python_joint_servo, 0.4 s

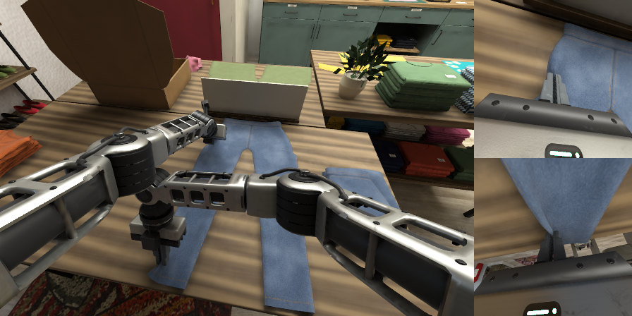R joints 54 -19 -92 58 81 -82 85, 249 183 818, -42 7 -90, -16 -99 0, 4. L joints 65 -4 -92 15 70 -29 22, 696 83 818, 61 -10 -79, -16 -99 0, 4. Torso joints 471. Base. Head 0 49. Camera 118 0 1341, 66 0 -75, 0 -100 0
right.servo_j([0.940, -0.332, -1.598, 1.007, 1.412, -1.437, 1.489])
right.gripper.move(0.004)
left.servo_j([1.141, -0.074, -1.610, 0.259, 1.214, -0.514, 0.376])
left.gripper.move(0.004)
torso.move(0.471)
base.move(0.000, 0.000, 0.000)
head.move(-0.001, 0.848)

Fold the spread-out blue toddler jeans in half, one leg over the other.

right.servo_j([0.953, -0.301, -1.586, 1.077, 1.414, -1.455, 1.527])
right.gripper.move(0.001)
left.servo_j([1.169, 0.002, -1.666, 0.424, 1.128, -0.554, 0.538])
left.gripper.move(0.003)
head.move(0.001, 0.848)
